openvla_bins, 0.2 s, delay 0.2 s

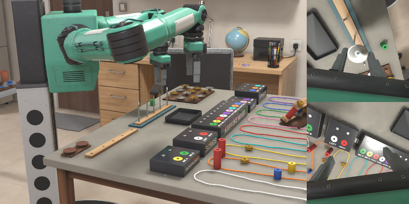R 138 -94 1509, 2 96 27, -12 -27 96, 110. L 31 -90 1895, 2 96 28, -46 -24 86, 45. Base. Camera 569, -2 -96 -27

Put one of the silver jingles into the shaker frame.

128 128 128 128 128 128 255 128 129 128 128 128 128 81 128 128 128
